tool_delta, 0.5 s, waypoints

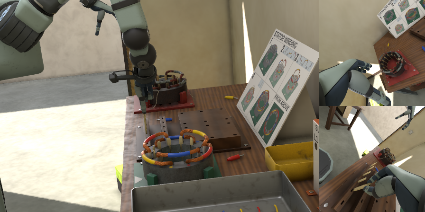R -91 442 1353, -1 100 -1, -6 0 100, 1, tips 12 29 105, 13 48 106, 5 37 61, -8 34 54. L -208 277 1792, 1 100 0, -93 1 -37, 81, tips 13 10 103, 18 -89 104, 3 -89 105, -11 -90 102. Base. Camera 574, -3 31 95, 99 10 0

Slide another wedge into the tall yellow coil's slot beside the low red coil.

R463437433500500492499t500502499i500498499m500500500r500500500 L499500500 B500500500
